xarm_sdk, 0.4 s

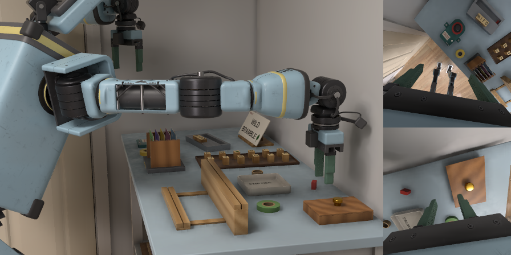R 456 -729 881, 1 0 -100, -57 -82 -1, 50. L 481 53 1091, 0 0 -100, 0 -100 0, 110. Base. Camera -730 -1455 1317, 69 69 -22, 70 -71 -2
right.set_servo_cartesian([456.1, -728.5, 881.2, -179.6, -0.4, -35.1])
right.set_gripper_position(383)
left.set_servo_cartesian([480.6, 53.4, 1091.2, 180.0, 0.0, 0.0])
left.set_gripper_position(850)
base.move(0.0, 0.0, 0.0)

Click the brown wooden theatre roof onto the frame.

right.set_servo_cartesian([431.7, -775.6, 883.2, -180.0, 0.0, -34.2])
left.set_servo_cartesian([480.5, 53.3, 1091.2, 180.0, 0.0, 0.0])
